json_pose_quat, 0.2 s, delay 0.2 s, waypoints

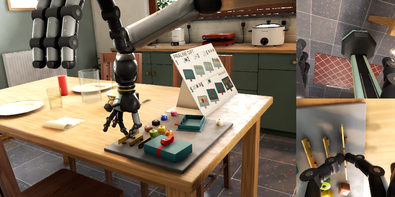R 663 -216 42, 5 0 -100, 99 -16 5, 0, tips 0 -10 144, 23 88 140, 0 5 146, -23 88 140. L 424 238 388, 0 0 -100, 0 -100 0, 126, tips 0 76 145, 23 -74 147, 0 -74 147, -23 -74 147. Base. Camera 172 562 424, 44 -85 -28, -89 -44 -7
{"right": {"position": [0.663, -0.216, 0.042], "rotation": [0.019, 0.762, 0.647, 0.019], "gripper": 0.000, "thumb": [0.000, -0.010, 0.144], "index": [0.023, 0.088, 0.140], "middle": [0.000, 0.005, 0.146], "ring": [-0.023, 0.088, 0.140]}, "left": {"position": [0.424, 0.238, 0.388], "rotation": [0.000, 1.000, 0.001, -0.001], "gripper": 0.126, "thumb": [0.000, 0.076, 0.145], "index": [0.023, -0.074, 0.147], "middle": [0.000, -0.074, 0.147], "ring": [-0.023, -0.074, 0.147]}, "base": [0.000, 0.000, 0.000]}

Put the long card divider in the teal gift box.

{"right": {"position": [0.660, -0.219, 0.059], "thumb": [0.000, -0.007, 0.143], "index": [0.023, 0.084, 0.142], "middle": [0.000, -0.003, 0.142], "ring": [-0.023, 0.084, 0.142]}, "left": {"position": [0.423, 0.238, 0.388], "rotation": [0.000, 1.000, 0.001, 0.000]}}
